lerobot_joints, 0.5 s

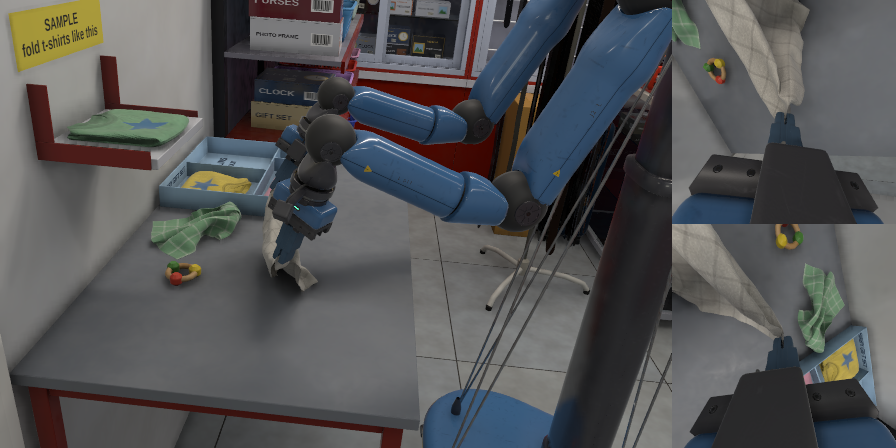R joints -21 23 84 -5 -78 -59, 646 -15 965, 48 10 -87, 87 -20 46, 2. L joints 12 17 97 11 -98 -129, 585 279 966, 30 -13 -95, -82 47 -32, 2. Torso joints 756. Base. Camera 457 1141 1443, 5 -90 -43, -99 -8 7
{"right_j1.pos": -21.3, "right_j2.pos": 23.2, "right_j3.pos": 84.0, "right_j4.pos": -4.9, "right_j5.pos": -78.0, "right_j6.pos": -58.9, "right_grip.pos": 2, "left_j1.pos": 11.9, "left_j2.pos": 17.0, "left_j3.pos": 96.7, "left_j4.pos": 10.9, "left_j5.pos": -97.7, "left_j6.pos": -128.6, "left_grip.pos": 2, "t1.pos": 755.5, "forward.pos": 0.0, "left.pos": 0.0, "turn_left.pos": 0.0}

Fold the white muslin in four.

{"right_j1.pos": -19.0, "right_j2.pos": 26.2, "right_j3.pos": 69.0, "right_j4.pos": -2.3, "right_j5.pos": -66.0, "right_j6.pos": -60.7, "right_grip.pos": 0, "left_j1.pos": 9.2, "left_j2.pos": 23.6, "left_j3.pos": 77.3, "left_j4.pos": 7.3, "left_j5.pos": -90.8, "left_j6.pos": -128.3, "left_grip.pos": 0, "t1.pos": 755.5, "forward.pos": 0.1, "left.pos": -0.1, "turn_left.pos": 0.0}
